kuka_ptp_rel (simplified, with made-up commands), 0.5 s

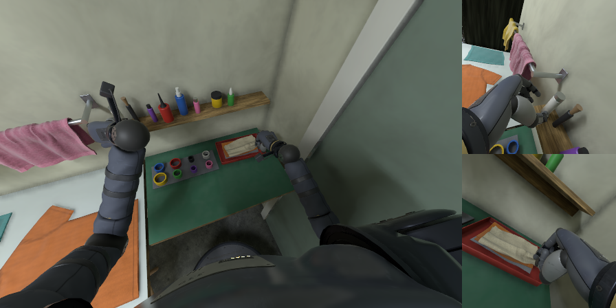R joints 0 18 -2 109 19 -46 5, 559 -249 77, 40 10 -91, 91 6 41, 0, tips 21 44 80, 18 48 124, 6 44 74, -10 40 66, -23 39 59. L joints 29 14 -25 120 -37 -106 116, 579 264 308, 86 6 -50, 6 -100 0, 23, tips 15 -20 124, 15 -74 125, 6 -43 74, -9 -40 66, -22 -39 59. Torso joints 730. Base. Camera 121 -17 652, 58 -14 -81, -23 -97 0

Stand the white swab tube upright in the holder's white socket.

R: PTP_REL {A1 -0.03, A2 -0.01, A3 0.00, A4 0.06, A5 -0.03, A6 -0.02, A7 0.01}
L: PTP_REL {A1 0.75, A2 -0.33, A3 0.43, A4 -2.05, A5 0.39, A6 1.32, A7 0.37}
